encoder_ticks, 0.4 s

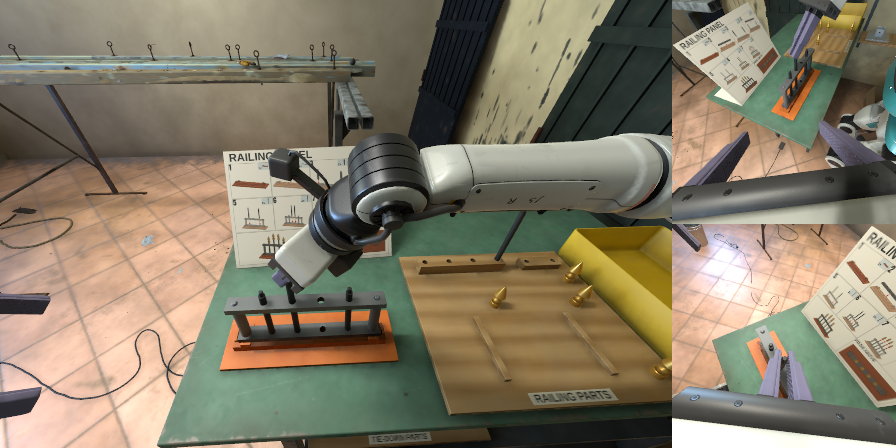R joints 99 23 -90 115 -103 62 -139, 430 78 204, 31 47 -82, 83 -55 0, 11. L joints 99 123 -85 130 126 -71 -47, 303 351 231, 43 -56 -71, -80 -61 0, 128. Torso joints 345. Base. Camera 156 -1 526, 78 -1 -63, -1 -100 0
3178,2312,1021,3357,881,2751,465,11,3177,3445,1078,3524,3484,1238,1510,128,345,0,0,2048

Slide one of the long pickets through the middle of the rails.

3168,2312,993,3363,852,2729,479,0,3177,3445,1080,3524,3485,1237,1511,128,344,0,0,2048
